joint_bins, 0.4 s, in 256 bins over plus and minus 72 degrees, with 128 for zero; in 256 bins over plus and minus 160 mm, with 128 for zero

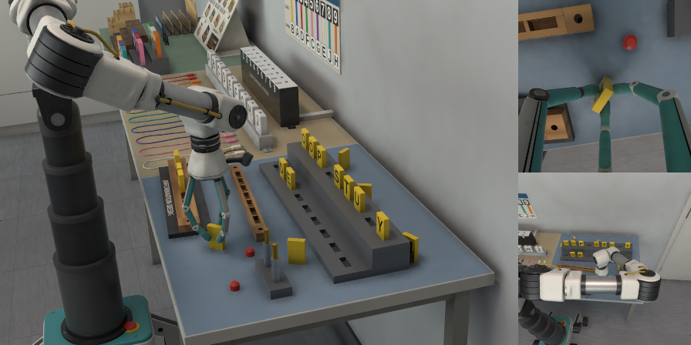R joints 46 88 -78 117 -108 62 -17, 299 -396 36, 0 0 -100, -65 -76 0, 17, tips 0 -15 200, 14 9 200, -11 7 200. Torso joints 443. Base. Camera 103 -1774 813, 19 89 -42, 97 -24 -6

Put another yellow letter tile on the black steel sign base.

131 129 131 135 129 135 120 0 128 138 124 115 121 123 138 122 123 128 128 128 128
